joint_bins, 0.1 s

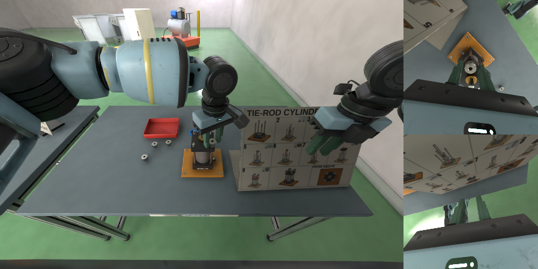R joints 113 64 -68 120 99 -107 -119, 417 -310 220, 0 1 -100, -7 -100 -1, 26. L joints 134 6 -103 84 109 -81 105, 487 -33 176, 0 -1 -100, -50 87 0, 35. Torso joints 414. Base. Head 0 45. Camera 191 0 503, 71 0 -71, 0 -100 0

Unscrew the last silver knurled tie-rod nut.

128 128 128 128 128 128 128 59 124 129 133 128 124 124 83 80 128 128 128 128 128 128
